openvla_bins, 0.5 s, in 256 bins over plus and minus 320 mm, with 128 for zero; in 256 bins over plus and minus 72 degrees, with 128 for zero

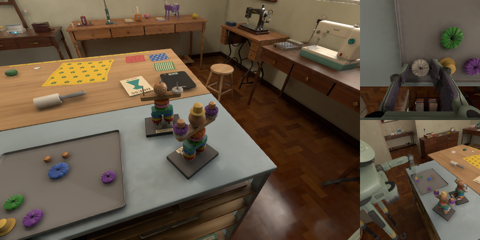R -497 269 399, 0 77 64, 95 -20 24, 51. Base. Camera 1338, 0 -77 -64

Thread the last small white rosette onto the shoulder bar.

128 128 128 128 127 127 56 128 128 128
